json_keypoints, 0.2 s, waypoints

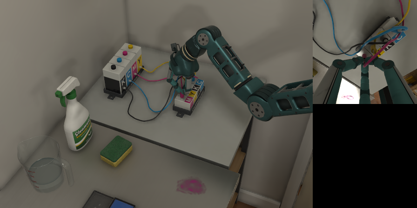R 611 123 946, 2 0 -100, -69 -72 -2, 2, tips 0 -12 152, 8 5 152, -5 3 150. Base. Camera -271 784 1960, 60 -38 -70, -55 -84 -2
{"arm": {"points": [608.7, 122.6, 1065.6, 618.4, 131.1, 945.8, 603.3, 115.3, 945.5], "thumb": [0.0, -12.1, 151.9], "index": [8.0, 4.6, 151.6], "middle": [-5.4, 3.1, 150.2]}, "base": [0.0, 0.0, 0.000]}

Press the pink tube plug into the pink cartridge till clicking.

{"arm": {"points": [608.1, 123.4, 1048.6, 615.5, 131.1, 928.7, 601.6, 116.7, 928.5], "thumb": [0.0, -7.3, 150.0], "index": [1.1, 0.7, 148.8], "middle": [-1.4, 1.1, 147.7]}}
